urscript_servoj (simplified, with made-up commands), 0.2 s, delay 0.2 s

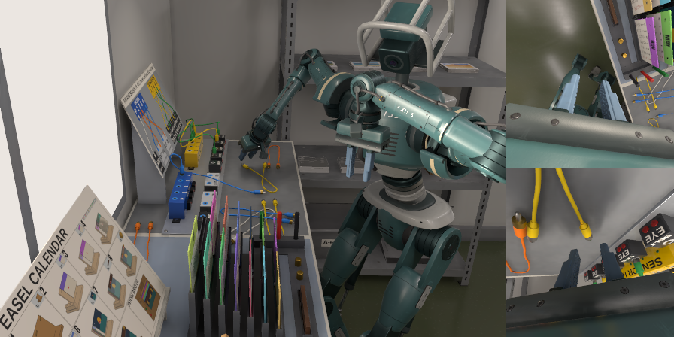R joints 65 119 -107 130 34 -68 124, 158 -593 54, 1 -60 -80, 100 1 1, 32. L joints 114 47 -81 121 118 -104 -82, 331 165 322, 0 1 -100, 34 -94 0, 32. Torso joints 381. Base. Camera 1121 914 807, -50 -76 -41, -84 54 2
right: servoj([1.1384, 2.0847, -1.8726, 2.2646, 0.5910, -1.1825, 2.1649])
right: rq_move(181)
left: servoj([1.9872, 0.8239, -1.4126, 2.1055, 2.0601, -1.8148, -1.4256])
left: rq_move(181)
set_torso([0.381])
set_base([0.000, 0.000, 0.0000])

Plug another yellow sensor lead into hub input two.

right: servoj([1.1271, 2.0132, -1.9836, 2.2087, 0.4815, -1.1108, 2.2547])
left: servoj([1.9871, 0.8251, -1.4126, 2.1066, 2.0602, -1.8149, -1.4254])
